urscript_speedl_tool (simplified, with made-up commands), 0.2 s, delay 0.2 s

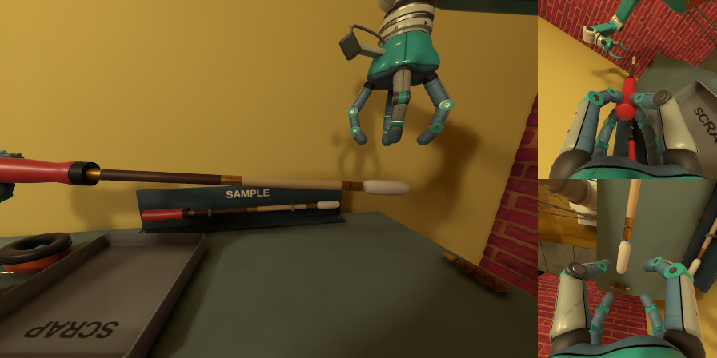R 180 4 273, -3 100 -9, 47 10 88, 60, tips 0 -37 123, 36 0 123, 0 37 123, -38 0 123. L -310 39 194, 99 -1 15, 15 21 -97, 21, tips 0 14 121, 16 0 122, 0 -20 123, -18 0 122. Base. Camera 1093, 0 24 97, 100 0 0

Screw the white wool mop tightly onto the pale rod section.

right: speedl(in_tool([-0.040, 0.006, -0.067, 0.10, 0.58, -1.62]), a=5)
right: rq_move(133)
right: set_thumb([0.000, 0.000, 0.000])
right: set_index([0.000, 0.000, 0.000])
right: set_middle([0.000, 0.000, 0.000])
right: set_ring([0.000, 0.000, 0.000])
left: speedl(in_tool([0.002, 0.001, 0.000, -0.02, 0.02, -2.10]), a=5)
left: rq_move(242)
left: set_thumb([0.000, 0.000, 0.000])
left: set_index([0.000, 0.000, 0.000])
left: set_middle([0.000, 0.000, 0.000])
left: set_ring([0.000, 0.000, 0.000])
set_base([0.000, 0.000, 0.00])
